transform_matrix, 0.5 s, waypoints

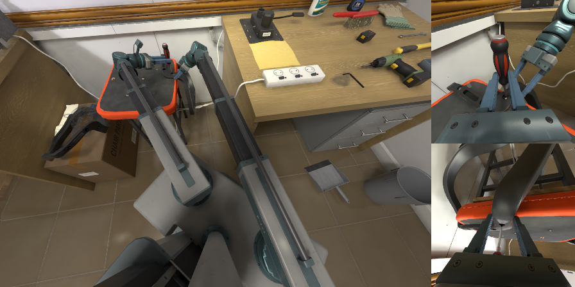R 507 692 592, -21 64 -74, -94 -35 -4, 47. L 493 728 684, 91 -21 -35, -23 -97 0, 20. Camera 11 39 1211, 36 27 -89, 59 -81 0
right matrix: 0.284 -0.937 -0.205 0.507 -0.689 -0.348 0.636 0.692 -0.667 -0.039 -0.744 0.592; gripper: 0.047
left matrix: 0.344 -0.225 0.911 0.493 -0.079 -0.974 -0.211 0.728 0.935 0.000 -0.353 0.684; gripper: 0.020

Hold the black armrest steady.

right matrix: 0.269 -0.943 -0.197 0.508 -0.692 -0.331 0.641 0.692 -0.670 -0.036 -0.742 0.592; gripper: 0.038
left matrix: 0.244 -0.717 0.653 0.492 -0.252 -0.697 -0.672 0.728 0.937 0.000 -0.350 0.684; gripper: 0.000
